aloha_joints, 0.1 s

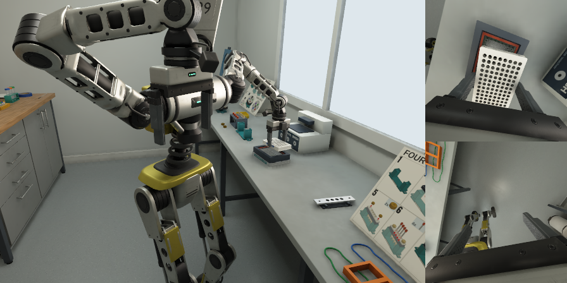R joints -12 128 35 102 -49 98 -149, 356 -315 432, 0 0 -100, 0 -100 0, 110. L joints 63 132 -103 117 -88 52 -38, 95 543 96, 0 0 -100, 34 94 0, 82. Torso joints 449. Base. Camera 740 -666 604, -62 70 -35, 75 66 0
[1.093, 2.301, -1.806, 2.047, -1.535, 0.900, -0.658, 0.75, -0.203, 2.239, 0.606, 1.786, -0.853, 1.706, -2.598, 1.00, 0.449, 0.000, 0.000, 0.000]

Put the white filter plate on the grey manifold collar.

[1.089, 2.338, -1.864, 2.060, -1.545, 0.854, -0.779, 0.70, -0.203, 2.239, 0.605, 1.787, -0.853, 1.705, -2.598, 1.00, 0.449, 0.000, 0.000, 0.000]
